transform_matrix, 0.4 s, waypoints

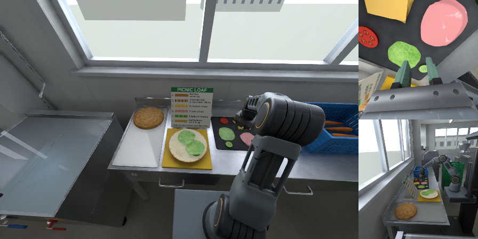R 498 -173 91, 0 0 -100, -74 -68 0, 35. Base. Camera 20 170 648, 70 3 -72, 4 -100 0
matrix: 0.677 -0.736 0.004 0.498 -0.736 -0.677 -0.001 -0.173 0.003 -0.002 -1.000 0.091; gripper: 0.035
base: 0.000 0.000 0.000

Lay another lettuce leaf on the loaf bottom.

matrix: 0.677 -0.736 0.005 0.490 -0.736 -0.677 -0.002 -0.159 0.005 -0.002 -1.000 0.020
